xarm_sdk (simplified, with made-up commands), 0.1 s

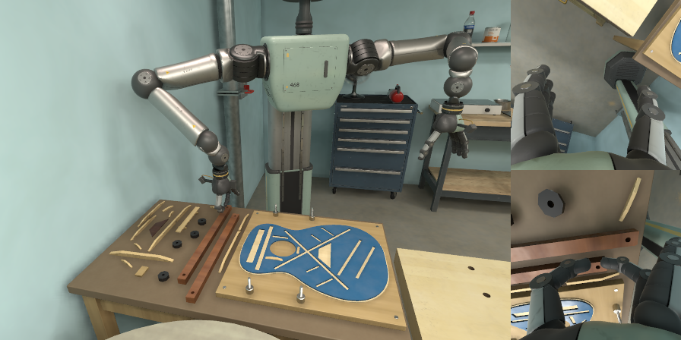R 195 -352 54, -7 2 -100, -89 44 7, 13, tips 0 -16 129, 23 100 132, 0 14 131, -23 101 131. L 370 413 276, -1 1 -100, 0 -100 -1, 126, tips 0 76 145, 23 -74 147, 0 -74 147, -23 -74 147. Base. Camera 1226 -391 670, -90 15 -41, 17 98 -3
right.set_servo_cartesian([195.2, -352.1, 53.7, 175.9, -0.5, -116.2])
right.set_gripper_position(86)
right.move_thumb(0.0, -16.3, 129.2)
right.move_index(23.0, 99.9, 131.6)
right.move_middle(0.0, 14.1, 131.1)
right.move_ring(-23.0, 100.5, 131.1)
left.set_servo_cartesian([370.3, 413.5, 276.4, -179.7, 0.5, 0.0])
left.set_gripper_position(850)
left.move_thumb(0.0, 75.7, 144.9)
left.move_index(23.0, -74.1, 146.5)
left.move_middle(0.0, -74.1, 146.5)
left.move_ring(-23.0, -74.1, 146.5)
base.move(0.0, 0.0, 0.0)

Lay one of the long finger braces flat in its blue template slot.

right.set_servo_cartesian([161.3, -382.2, 45.3, 175.9, -0.5, -126.7])
right.set_gripper_position(85)
right.move_thumb(0.0, -16.0, 129.3)
right.move_index(23.0, 103.4, 128.2)
right.move_middle(0.0, 13.4, 131.0)
right.move_ring(-23.0, 103.6, 128.0)
left.set_servo_cartesian([370.2, 413.4, 276.5, -179.7, 0.4, 0.0])
base.move(0.1, 0.1, 0.0)
